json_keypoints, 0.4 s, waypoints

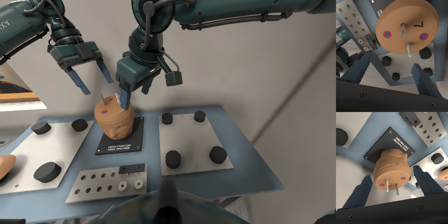R 392 93 282, 18 36 -91, -89 46 0, 80. L 465 236 284, -16 -30 -94, 89 -46 0, 80. Base. Head 0 40. Camera 114 -1 459, 76 0 -64, 0 -100 0
{"right": {"points": [370.1, 49.5, 391.7, 436.5, 70.4, 282.0, 347.8, 115.8, 282.2]}, "left": {"points": [483.6, 272.3, 396.6, 509.0, 213.0, 283.8, 420.2, 258.6, 284.0]}, "base": [0.0, 0.0, 0.000], "head": [0.001, 0.701]}

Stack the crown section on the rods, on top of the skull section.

{"right": {"points": [369.9, 50.2, 391.7, 436.4, 71.0, 282.0, 347.7, 116.4, 282.1]}, "left": {"points": [483.5, 272.4, 396.6, 508.9, 212.9, 283.9, 420.1, 258.6, 284.0]}, "base": [-2.9, 50.9, 0.095]}
